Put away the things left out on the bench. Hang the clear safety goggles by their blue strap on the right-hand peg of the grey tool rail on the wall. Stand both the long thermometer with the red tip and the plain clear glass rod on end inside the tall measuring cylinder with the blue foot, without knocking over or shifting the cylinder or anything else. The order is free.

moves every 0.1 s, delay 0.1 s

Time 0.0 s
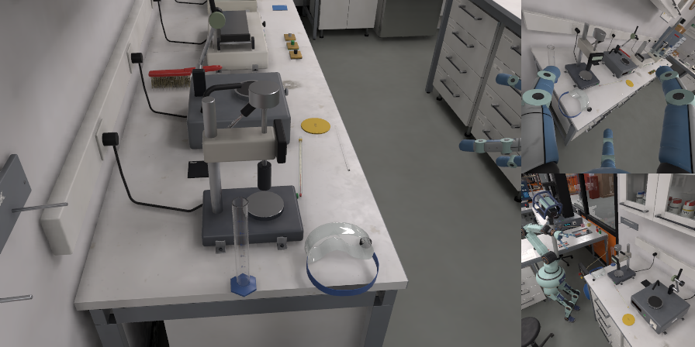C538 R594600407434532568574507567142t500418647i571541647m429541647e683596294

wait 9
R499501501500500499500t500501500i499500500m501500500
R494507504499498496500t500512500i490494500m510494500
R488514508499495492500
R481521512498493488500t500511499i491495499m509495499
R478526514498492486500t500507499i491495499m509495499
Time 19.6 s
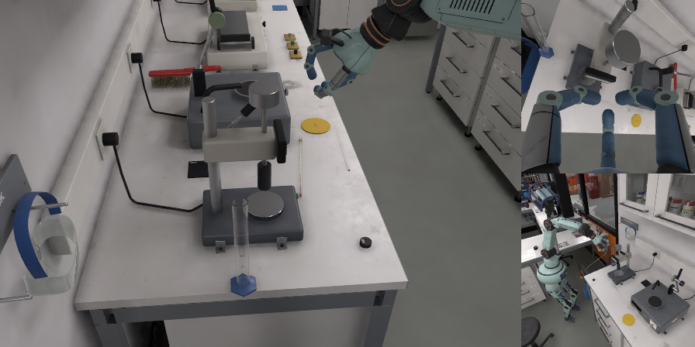C538 R531612468440578520512483598023t500480633i517510632m483510632e619563386

R521536533506486489500
R520538532506486489500
R520541532506486489500
R518541530506486490500
R518541530506486490500
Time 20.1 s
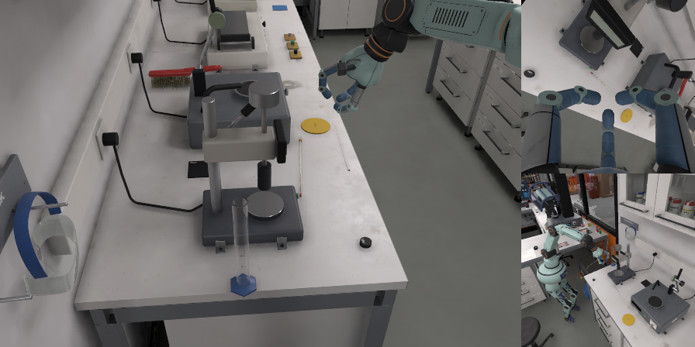C538 R543632486453587516480472594023t500480633i517510632m483510632e615573401

R517542530506486490500
R517543529506485490500
R516544528505485490500
R515544529505486491500
R515545529506485491500
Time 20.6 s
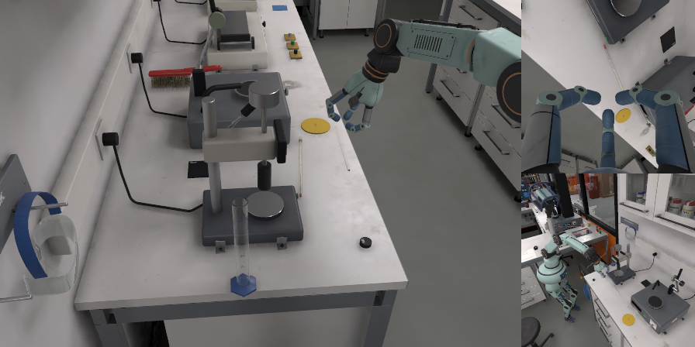C538 R553656503466593513449470581023t500480633i517510632m483510632e612588417

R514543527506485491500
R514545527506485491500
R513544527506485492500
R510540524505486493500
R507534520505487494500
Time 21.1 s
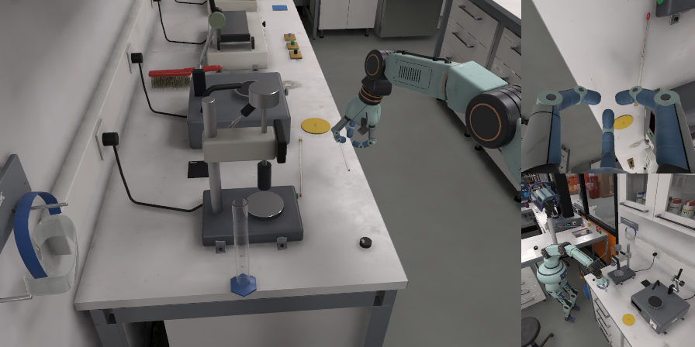C538 R561681518478596515424474559023t500480633i517510632m483510632e610610430

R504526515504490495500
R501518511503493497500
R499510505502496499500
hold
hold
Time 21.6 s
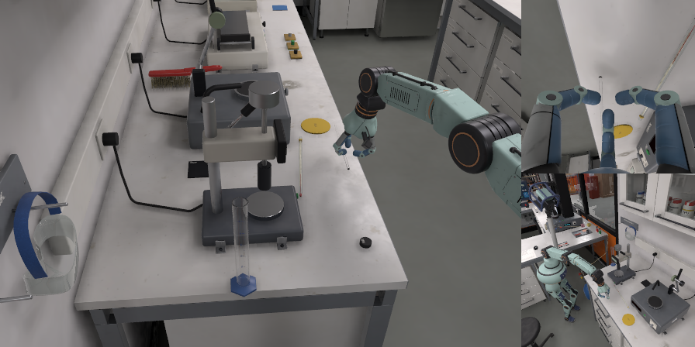C538 R563693526483597517413477544023t500480633i517510632m483510632e609627435

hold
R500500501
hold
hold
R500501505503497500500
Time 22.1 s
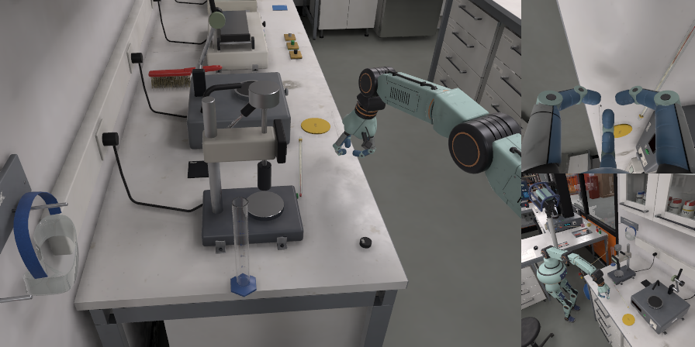C538 R563693526482597517413477543023t500480633i517510632m483510632e609627435

R500502510506494499500
R501504514508492499500
R501504516510491500500
R501505517511490499500
R501504519512489499500
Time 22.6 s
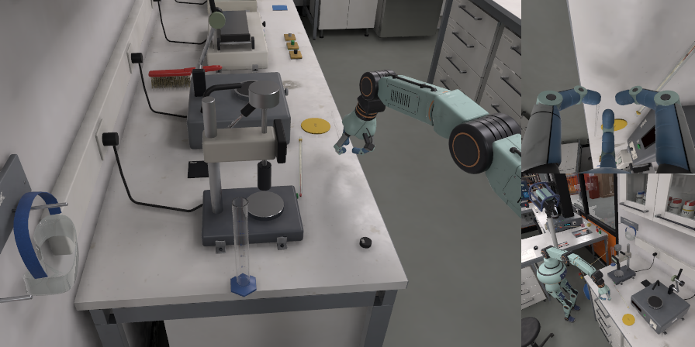C538 R564695532481595526409473530023t500480633i517510632m483510632e609627435

R501504519512489499500
R501504517511490499500
R501504515509491500500
R501504513508493500500
R501503511507494500500
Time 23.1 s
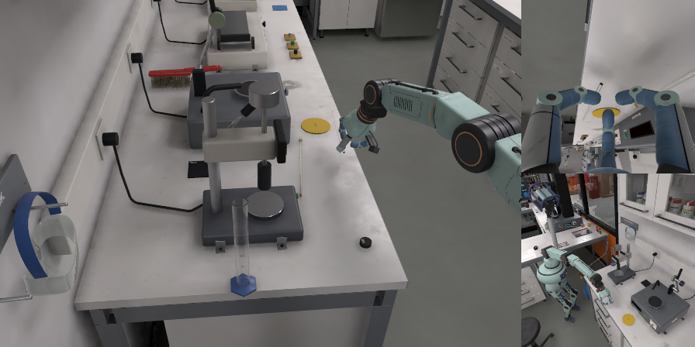C538 R564697541476588541404471506023t500480633i517510632m483510632e611628436

R500502508505495500500
R500501504
hold
R500499500501500500500
hold
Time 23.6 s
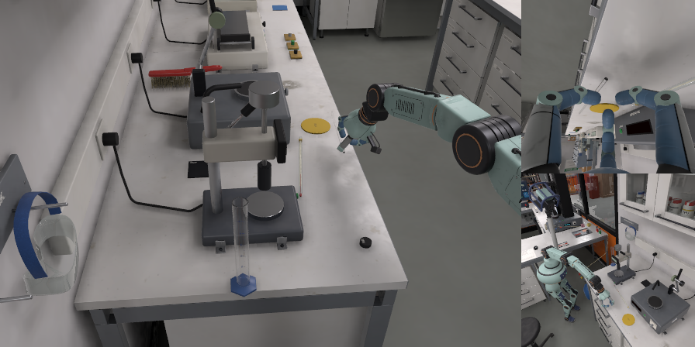C538 R564698545473585545404472497023t500480633i517510632m483510632e611629437

hold
R499507507501501500500
R498512513503501501500
R498514512
R498510508502500501500
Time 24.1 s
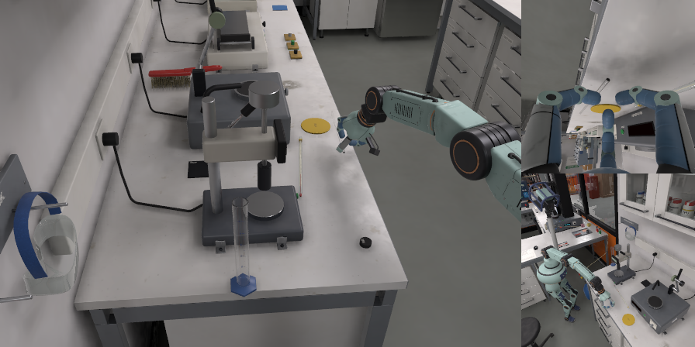C538 R564700548473584548404471497023t500480633i517510632m483510632e611635438

R499510503
R500509501501500500500
R500509501
R500507500
R500504500
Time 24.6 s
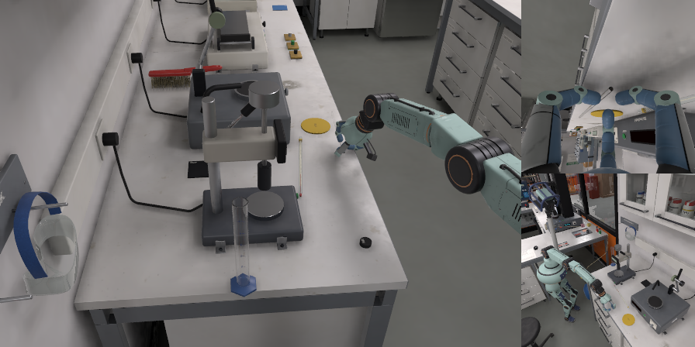C538 R564706550473583549404471496023t500480633i517510632m483510632e611644439

hold
hold
hold
R500502500
hold
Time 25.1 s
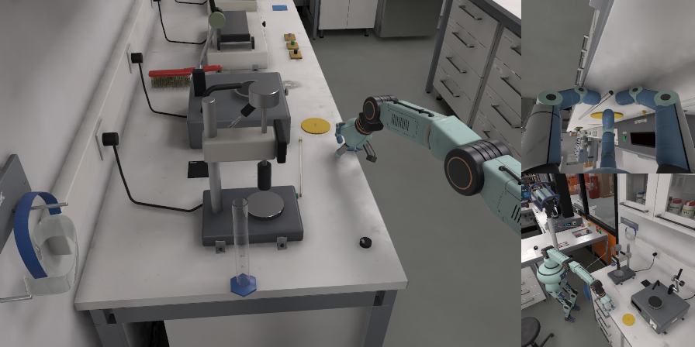C538 R563707550473583549404471496023t500480633i517510632m483510632e611644439

R500502500
hold
hold
Rt500505500i496497500m504497500
hold
Rt500505500i496497500
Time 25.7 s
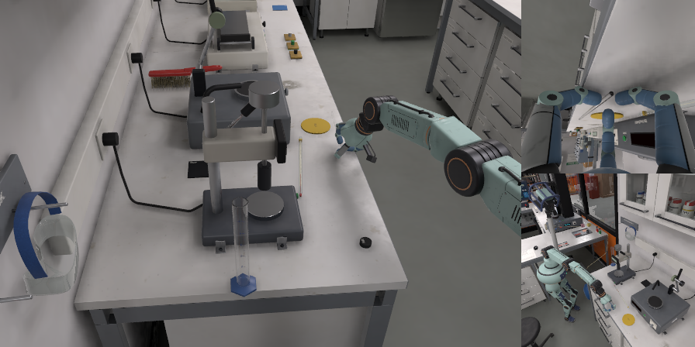C538 R564707550473583549404471496020t500482632i516509633m485509633e611645439

Rt500504500i496498500m504498500
Rt500503500i496498500m504498500
Rt500504500i496498500m504498500
Rt500504500i496498500m504498500
Rt500499500i495497500m504498500
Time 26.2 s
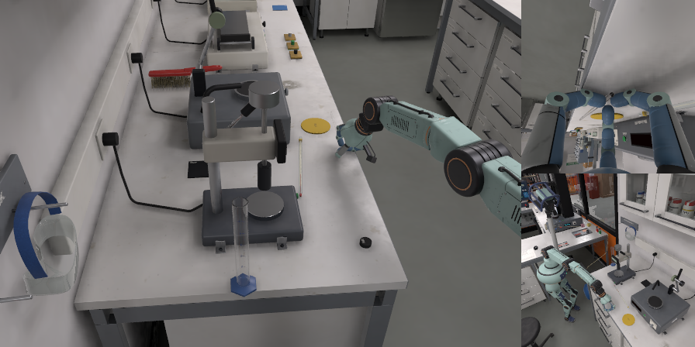C538 R564707550473583549404471496007t500488633i510507633m490506633e611645439

Ri500499499m504498500
Rm504497500
Rt500502499i498498498m501499499
Rt500504499i494496497m503498497
Rt500505498
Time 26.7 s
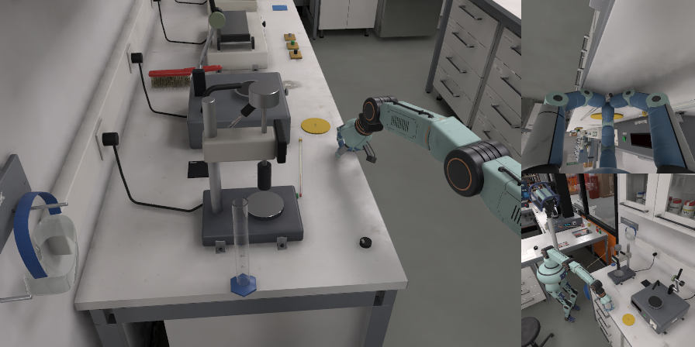C538 R564707550473583549404471496003t500488632i509506633m494503632e611645439

hold
Ri497495497
Rt500503498i499495498m501500499
hold
R500500498
R500500493
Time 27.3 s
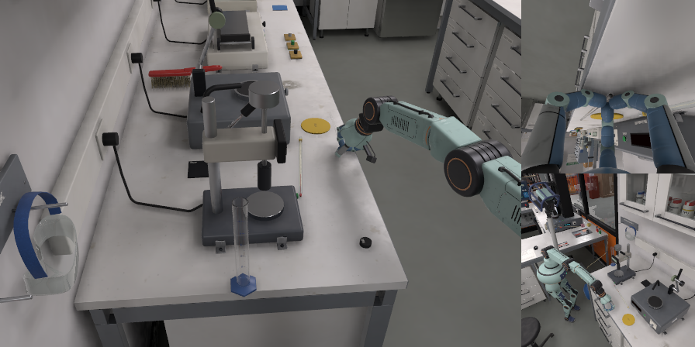C538 R564707550473583549404471496002t500488633i507507633m494502631e611645439

R500499488
R500499484
R501499479
R501499472
R502498467
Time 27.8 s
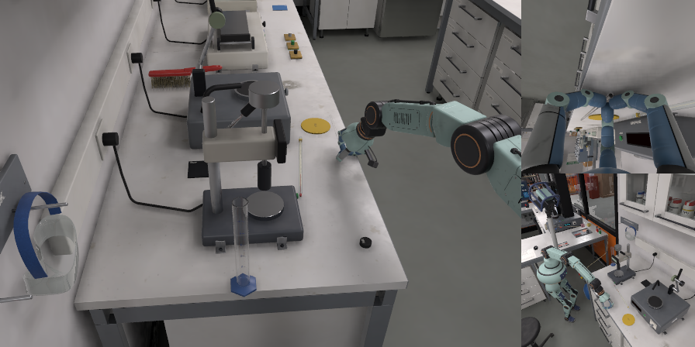C538 R564707543473582550404471496002t500488633i507507633m494502631e610626436

R502499465
R501500466
R500500466
R499500466
R498500467
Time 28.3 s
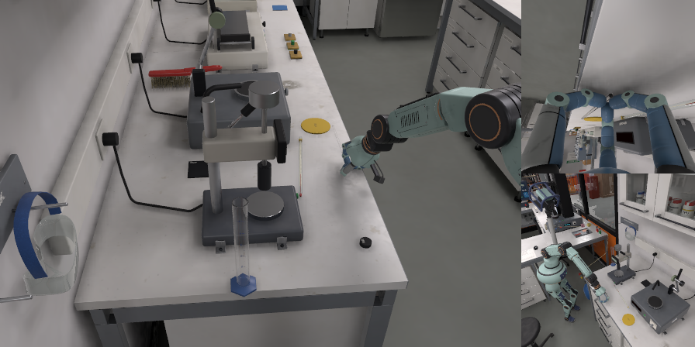C538 R564707525473582550404471497002t500488633i507507633m494502631e609606428

R497500471
R497500475
R498501481
R499501486
R500501491
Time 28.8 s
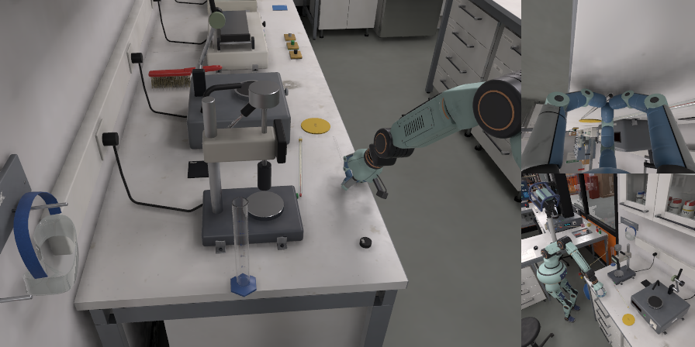C538 R563707510473582550404471497002t500488633i507507633m494502631e607597421

hold
hold
R500500500
hold
Rt500502499i500497499m501500500
Rt500500499i499500500m501500500
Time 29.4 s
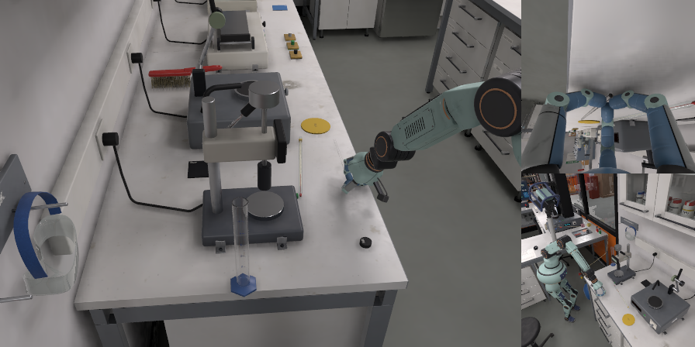C538 R562707507473583549404471497002t500488633i507507633m494502631e607595420

Rt500498500i502501500m498501500
Rt500495500i504502500m496502500
Rt500490500i510505499m489507500
Rt500491500i511505500m488508501
Ri509503500
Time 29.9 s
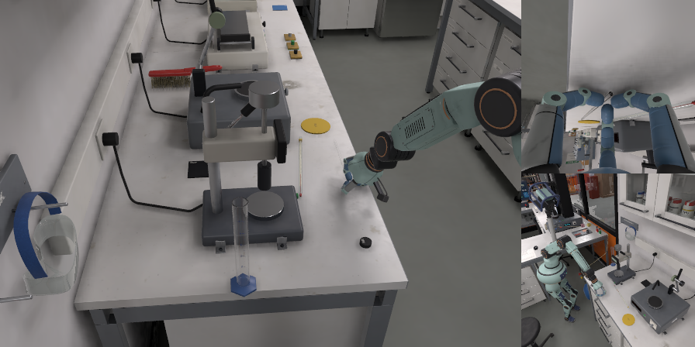C538 R562707507473583549404471497011t500483633i511509633m490505631e607596420

hold
Ri502500500
hold
R499497500499500499500
R499492501496499498500
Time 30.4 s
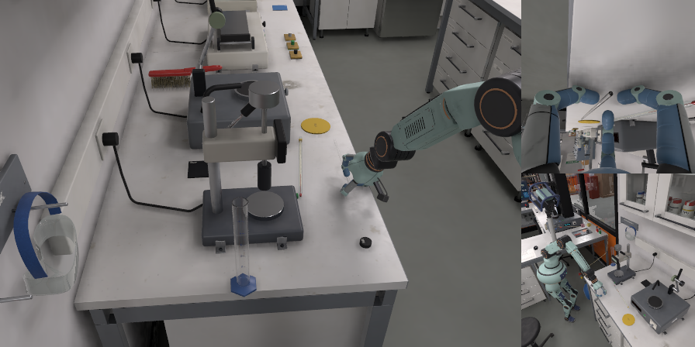C538 R563707507473583549404471497028t500478632i519511633m481511632e607595420

R499490502493498495500
R500492502490498493500
R499494502488498491500
R498494503487497490500
R498494504487497490500
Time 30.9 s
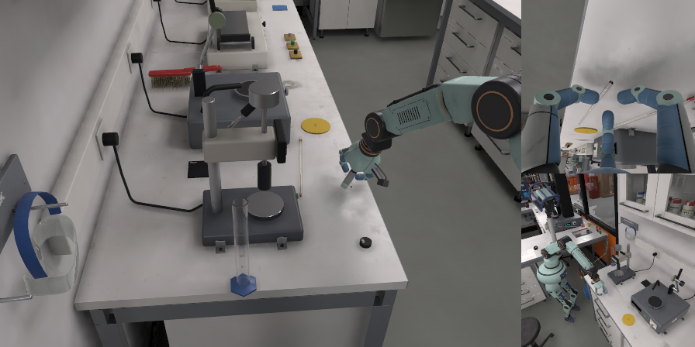C538 R562703508482593534402482497029t500477633i520511633m481511632e607597421

R499494504487497490500
R499495503488497491500
R498496502490497493500
R498497501493498495500
R499498501495499496500
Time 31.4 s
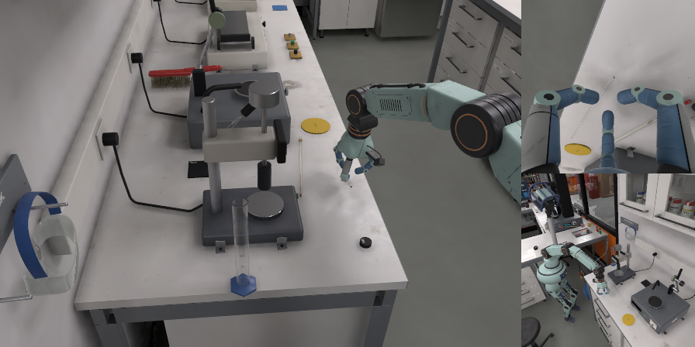C538 R562700509496599512400497494029t500477633i520511633m481511632e603611427

R500499500496499497500
hold
R500500500
hold
hold
R499509500500501500500
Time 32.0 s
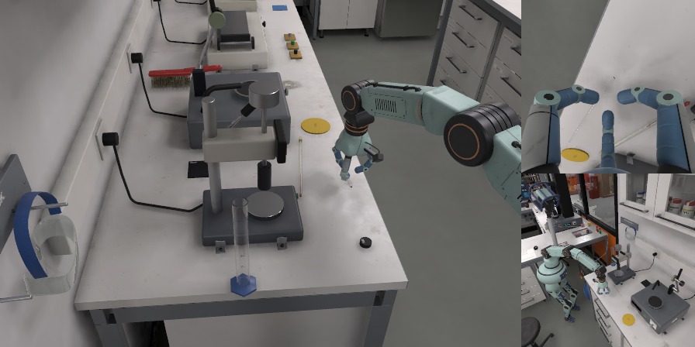C538 R562699508500600508400500492029t500477633i520511633m481511632e602618429

R499517499
R499517499
R499513500501500500500
R500511500
R500509500
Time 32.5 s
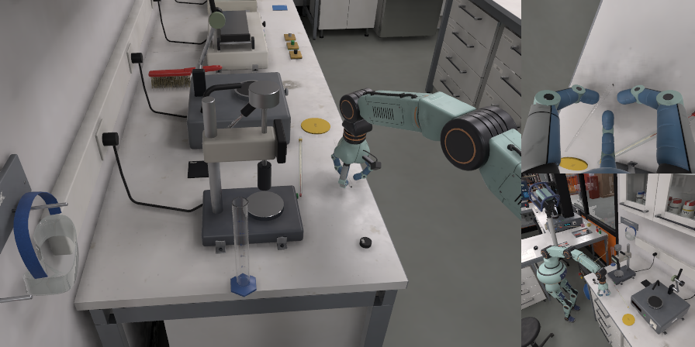C538 R561706508500600508400500493029t500477633i520511633m481511632e601621430

R500505500
R500502500
hold
hold
R500502500
R500503500
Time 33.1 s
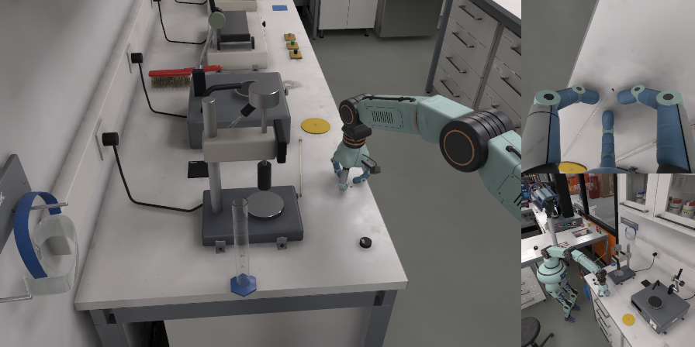C538 R561709508500600508400500493029t500477633i520511633m481511632e601622430

hold
hold
Rt500506500i497498501m504498500
hold
Ri496498501m504498500
Rt500504500i496498501m504498500
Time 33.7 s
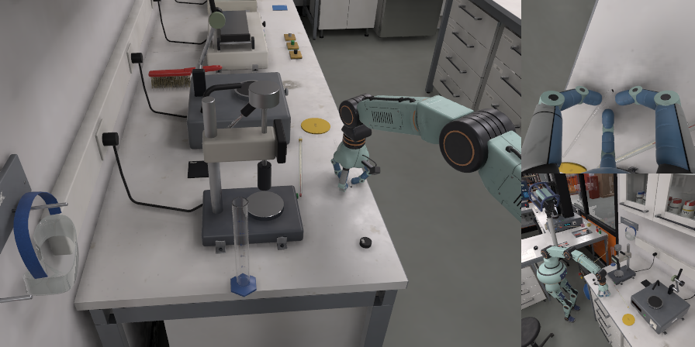C538 R561709508500600508400500493021t500482633i517510632m484509633e601622430

Rt500503500i496498501m504498500
Rt500504500i496498501m504498500
Rt500504500i496498500m504497500
Rt500504500i496497500m504497500
Rt500499500i496497500m504497500
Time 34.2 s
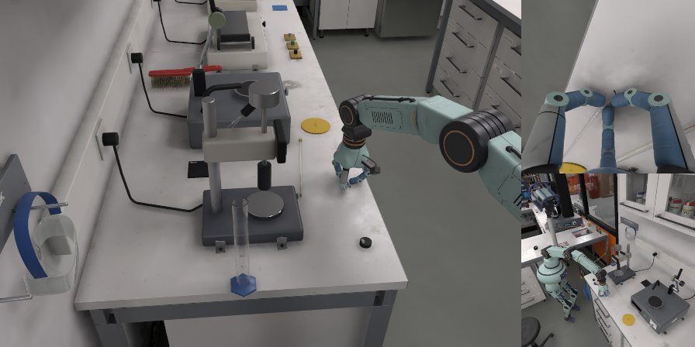C538 R561709508500600508400500493009t500488633i511507632m489506633e601622430

Rt500499500m505497500
Ri496497500m505497499
Ri496497500m505497499
Ri496497500
Rt500502498i499499498m503498497
Rt500505497i496497496m505497495
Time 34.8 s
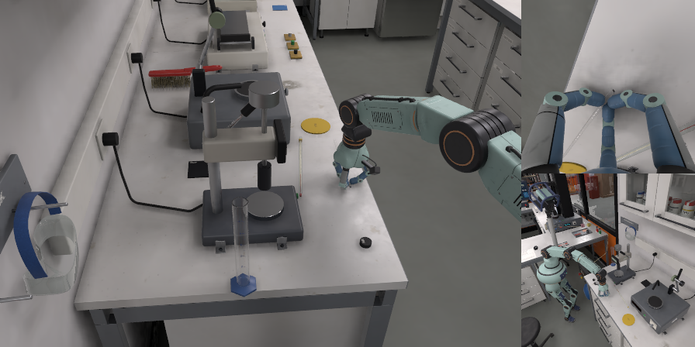C538 R561709508500600508400500493004t500486633i507504633m493504634e601622430

hold
hold
R500498500
R500494500
R500491500
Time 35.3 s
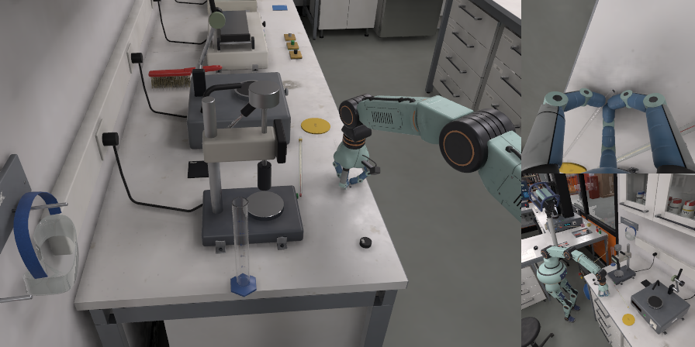C538 R561709508500600508400500493003t500487632i506505632m494505633e601622430

R500490500
R500489500
R500487501
R500485501
R500481500
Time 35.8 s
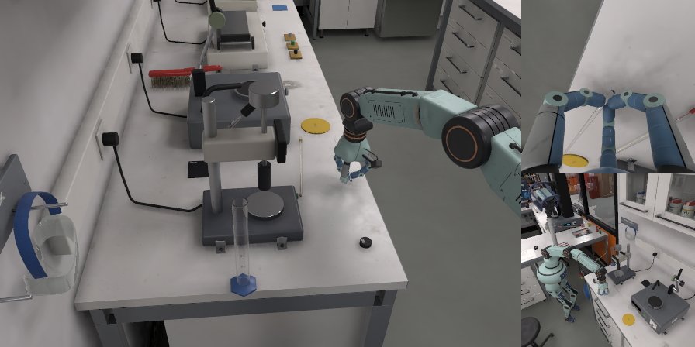C538 R561703508500600508400500493003t500487632i506505632m494505633e602619429

R500478500
R500477500
R500486500
hold
hold
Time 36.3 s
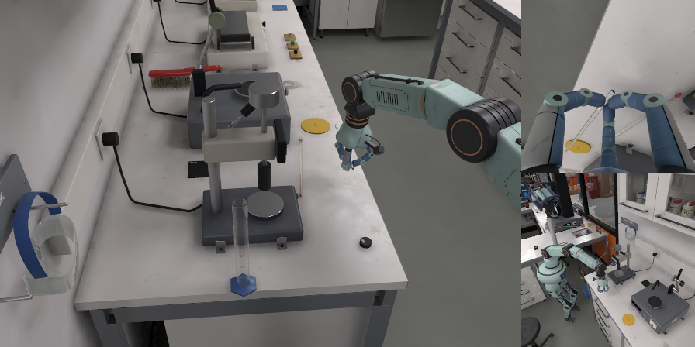C538 R562693508500600508400500493003t500487632i506505632m494505633e602615428

hold
R496491491497503502500
R492480482493505505500
R489471474491507507500
R487467470489509508500
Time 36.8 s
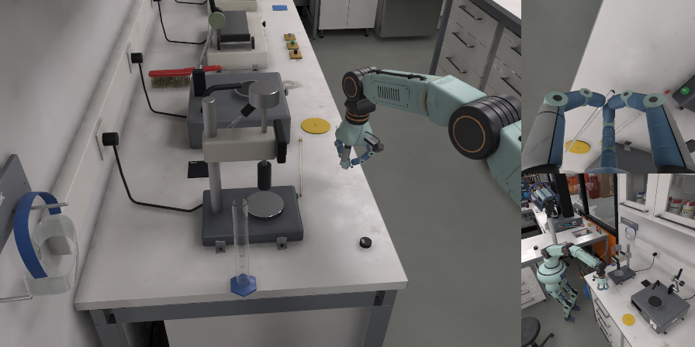C538 R560689504496600503400497497003t500487632i506505632m494505633e603612427

R485464467487510509500
R485463466487509509500
R485462466487509509500
R485462466486509509500
R485462467486509509500
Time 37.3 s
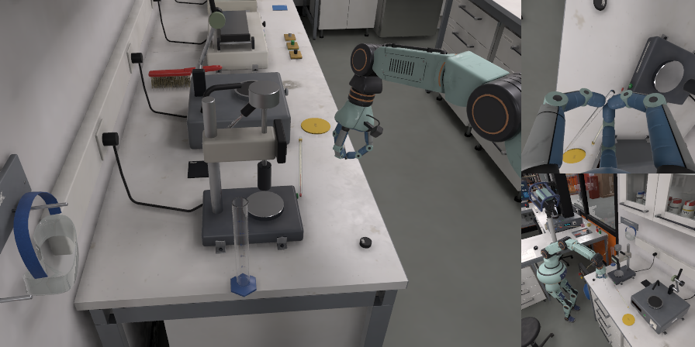C538 R551669486479597484403482517003t500487632i506505632m494505633e606597421

R485462467486510509500
R485462468486509509500
R484461468486509509500
R484461468486509509500
R484461468485509509500
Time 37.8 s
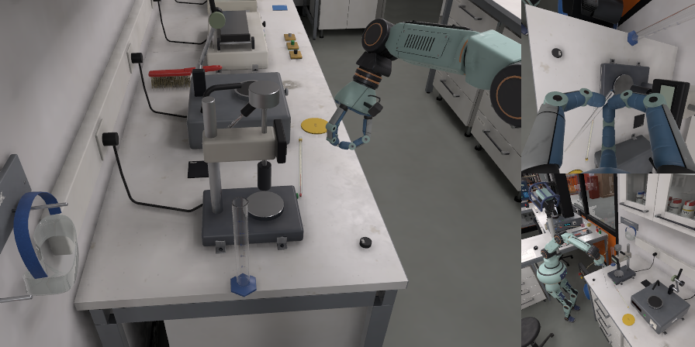C538 R542648468459585467412473539003t500487632i506505632m494505633e609586413

R484460468485509509500
R484461469485508509500
R484460469485508509500
R484460470485508509500
R484459470485508509500
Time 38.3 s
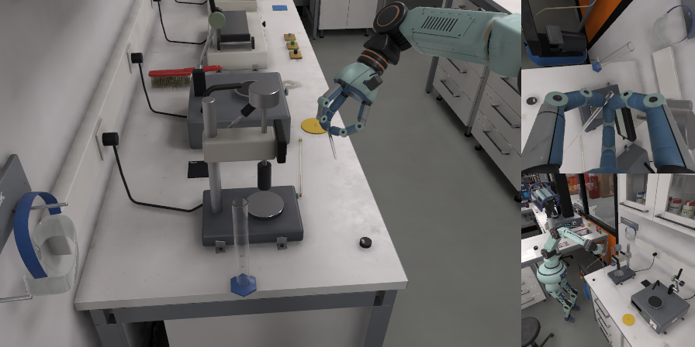C538 R533625450440566455424473560003t500487632i506505632m494505633e613576404

R483459470485508509500
R482459470485508508500
R483460471485508508500
R483460472484508509500
R482461472484508509500
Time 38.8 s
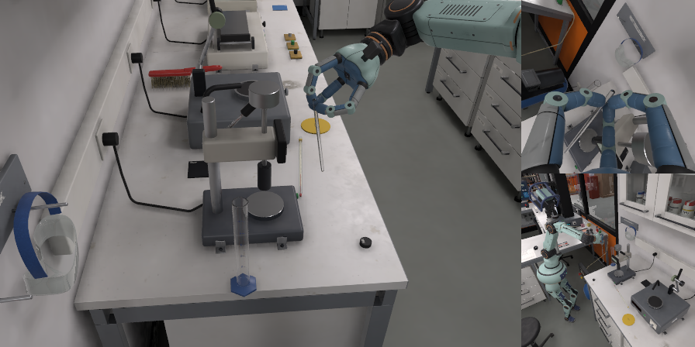C538 R523602433424542450439481577003t500487632i506505632m494505633e617567392

R480463473485507508500
R478464474486507508500
R477470478487506508500
R476478482489505506500
R477491491493504504500
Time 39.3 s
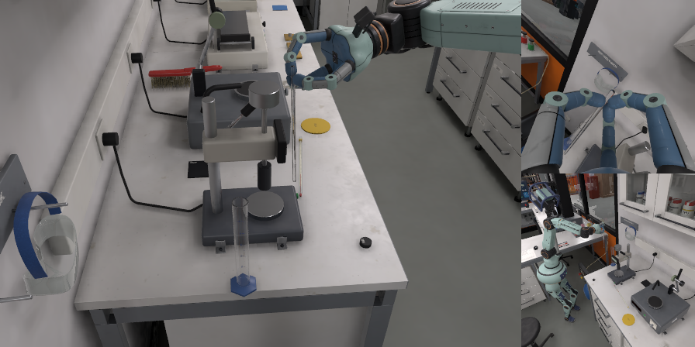C538 R511581419413515452451496587003t500487632i506505632m494505633e620562382

R480501497
R488504500
hold
hold
hold
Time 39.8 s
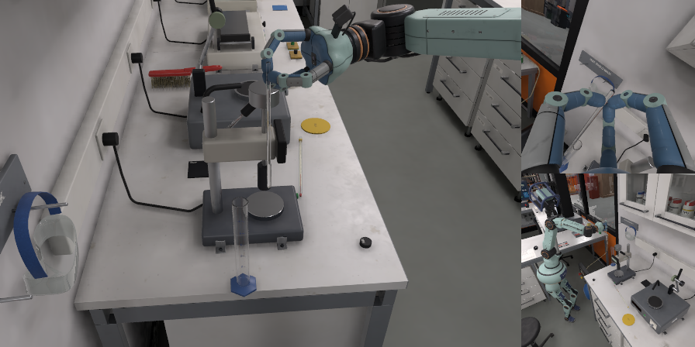C538 R502579416411510455454500589003t500487632i506505632m494505633e617563382

R487502502499500500500
R475505504
R473508505
R479509504
R486510502
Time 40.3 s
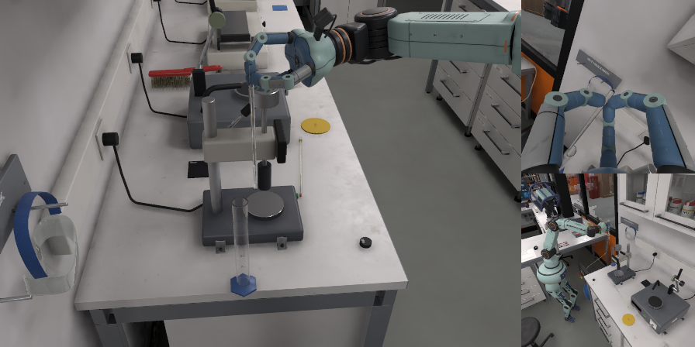C538 R494581418412509454454501589003t500487632i506505632m494505633e611566386

R490512501
R493514501
R496516500
R499518500
R501520500
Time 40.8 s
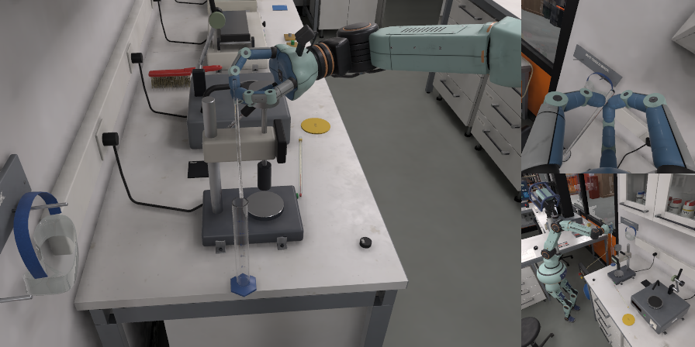C538 R489589418411509454454501589003t500487632i506505632m494505633e607570388

R501525500
R500531500
R500538499
R500542499
R500545500
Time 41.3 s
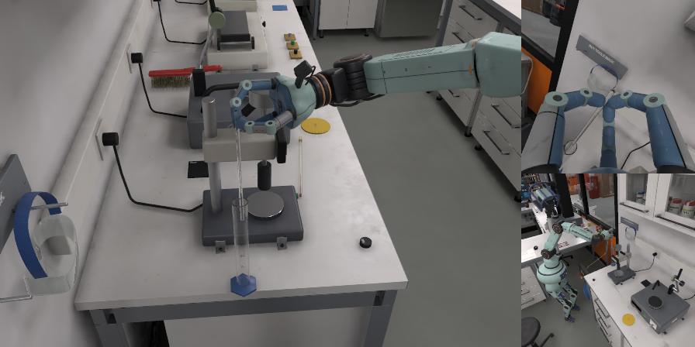C538 R489604418411509455455501589003t500487632i506505632m494505633e605572390

R501545500
R501542501
R501539501
R500534502
R500528502
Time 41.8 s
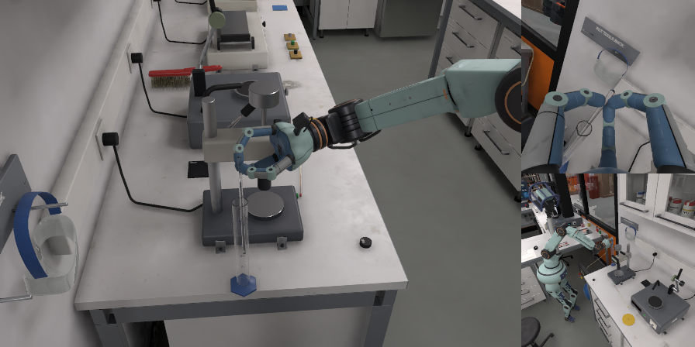C538 R489628419411509455455501589003t500487632i506505632m494505633e599578396

R501521501
R501516501
R500513500
R500511500
R500506500
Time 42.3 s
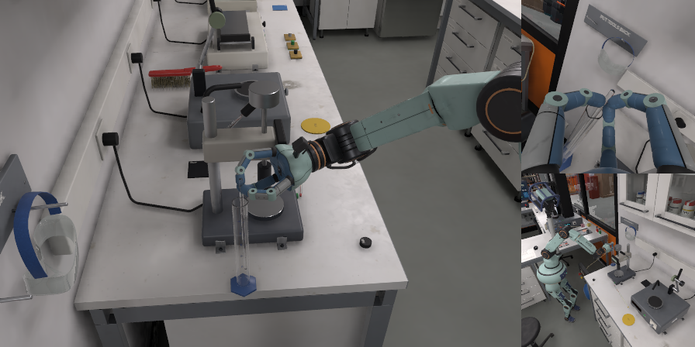C538 R489639420411509455455501589003t500487632i506505632m494505633e596583399

hold
hold
hold
Rt500502499i499499498m501498498
Rt500498499i505502499m495501499
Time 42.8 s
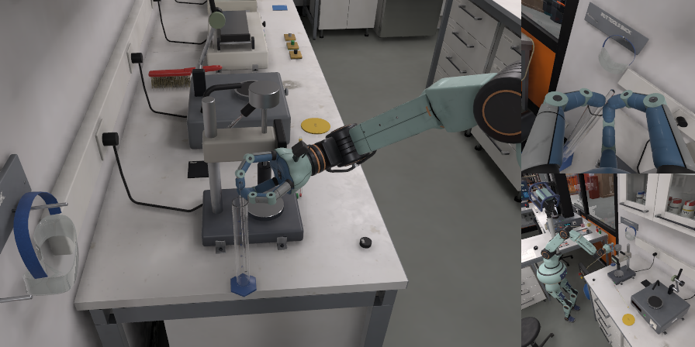C538 R489641420411509455455501589003t500487632i506505632m494505633e595584399

Rt500496500i508504500m491504500
Rt500496500i508503501m491504500
hold
hold
Rm499500500
